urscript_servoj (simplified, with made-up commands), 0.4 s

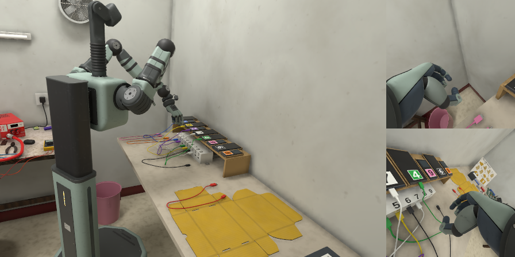R joints 140 -1 36 122 65 -34 109, 387 -213 193, 11 -4 -99, -27 -96 1, 11, tips 14 23 91, 14 57 92, 6 36 62, -8 34 55. L joints 134 -2 27 105 43 11 70, 593 135 201, 41 -29 -87, -58 -82 0, 11, tips 14 -23 90, 15 -56 92, 5 -36 62, -8 -34 55. Torso joints 753. Base. Camera -693 -969 647, 81 49 -33, 54 -84 8
right: servoj([2.4416, -0.0140, 0.6324, 2.1276, 1.1266, -0.5887, 1.8981])
right: rq_move(219)
right: set_thumb([0.014, 0.023, 0.091])
right: set_index([0.014, 0.057, 0.092])
right: set_middle([0.006, 0.036, 0.062])
right: set_ring([-0.008, 0.034, 0.055])
left: servoj([2.3392, -0.0319, 0.4673, 1.8250, 0.7500, 0.1837, 1.2289])
left: rq_move(220)
left: set_thumb([0.014, -0.023, 0.090])
left: set_index([0.015, -0.056, 0.092])
left: set_middle([0.005, -0.036, 0.062])
left: set_ring([-0.008, -0.034, 0.055])
set_torso([0.753])
set_base([0.000, 0.000, 0.0000])

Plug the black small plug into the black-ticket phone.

right: servoj([2.4409, -0.0108, 0.6300, 2.1295, 1.1258, -0.5850, 1.8986])
right: rq_move(220)
right: set_thumb([0.014, 0.022, 0.091])
right: set_index([0.014, 0.056, 0.092])
left: servoj([2.3393, -0.0349, 0.4690, 1.8240, 0.7522, 0.1820, 1.2308])
left: rq_move(221)
left: set_middle([0.005, -0.037, 0.063])
set_base([0.000, 0.000, -0.0749])
